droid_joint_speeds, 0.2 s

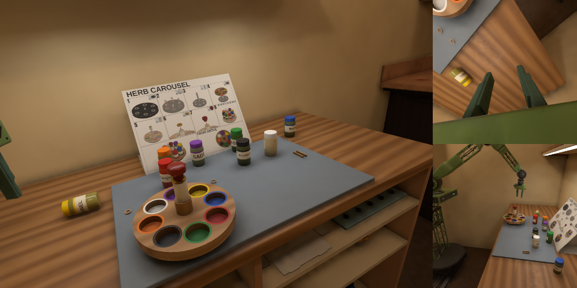R joints -13 51 88 -4 44 133, 934 185 177, -3 -6 -100, -89 46 0, 47. Torso joints 816. Base. Camera 511 -13 372, 85 -37 -39, -44 -89 -11

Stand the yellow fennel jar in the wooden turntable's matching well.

[-0.01, 0.34, -0.61, -0.48, 0.58, -0.05, 0.55, 0.001, 0.000, 0.000, 0.00]
